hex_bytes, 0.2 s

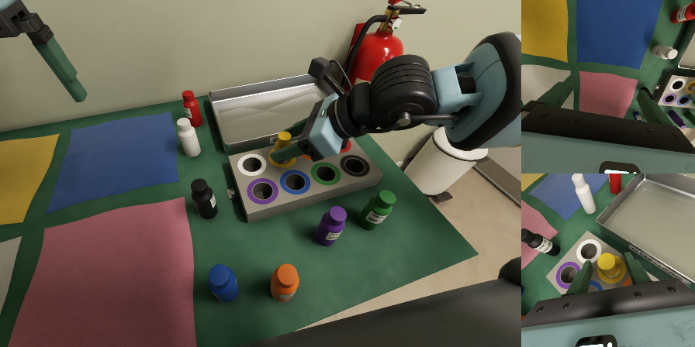R 45 313 318, -65 71 28, 39 0 92, 58. L -303 166 258, 0 100 0, 98 0 21, 110. Base. Head -12 52. Camera 387, 0 79 62, 100 0 0

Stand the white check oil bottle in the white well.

9187FD6C5800800800731800800800800800800000800800800800800
